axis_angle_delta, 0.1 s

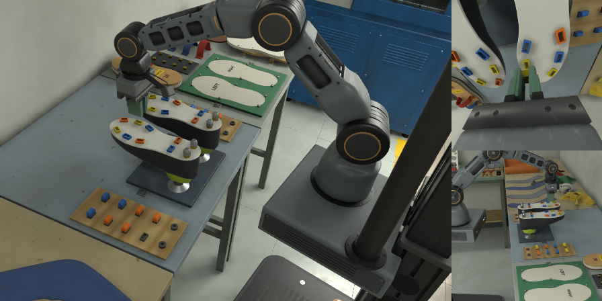R 581 172 196, -1 0 -100, -20 98 0, 11. Base. Camera -41 811 830, 36 -67 -65, -83 -55 10

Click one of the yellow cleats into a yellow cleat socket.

position: 0.0 0.0 -1.2; rotation: 0.22 -0.63 -0.75 0.7; gripper: 0.0
base: 0.0 0.0 0.0
